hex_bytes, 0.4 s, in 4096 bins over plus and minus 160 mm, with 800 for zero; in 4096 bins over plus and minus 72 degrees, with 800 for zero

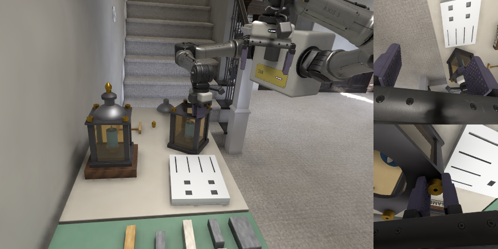R 77 401 953, 0 100 0, 58 0 -81, 20. L 207 120 624, 0 100 0, -97 0 26, 94. Base. Camera 603, 3 43 90, 100 -7 0

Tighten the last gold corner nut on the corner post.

7FE8008017FF803D36E32800800800800800800000800800800
